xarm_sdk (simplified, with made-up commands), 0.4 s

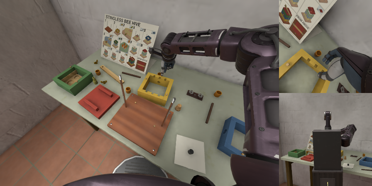R 598 -89 105, -23 8 -97, 92 -31 -24, 32, tips 12 17 105, 20 62 105, 5 62 105, -8 34 56, -18 33 50. Base. Camera 126 5 520, 60 5 -80, 8 -100 0
arm.set_servo_cartesian([598.4, -89.0, 105.4, -166.0, 0.1, 71.1])
arm.set_gripper_position(342)
arm.move_thumb(12.0, 16.9, 104.6)
arm.move_index(20.2, 62.1, 105.1)
arm.move_middle(5.2, 61.8, 105.4)
arm.move_ring(-8.3, 33.6, 55.8)
arm.move_little(-18.1, 33.1, 50.2)
base.move(0.0, 0.0, 0.0)

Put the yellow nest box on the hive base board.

arm.set_servo_cartesian([598.3, -92.0, 83.9, -166.0, 0.1, 71.2])
arm.set_gripper_position(345)
arm.move_thumb(12.2, 16.7, 104.6)
arm.move_index(20.3, 62.3, 105.1)
arm.move_middle(5.2, 62.0, 105.4)
arm.move_ring(-8.4, 34.4, 55.1)
arm.move_little(-17.9, 33.2, 50.2)
base.move(0.0, 0.1, 0.0)
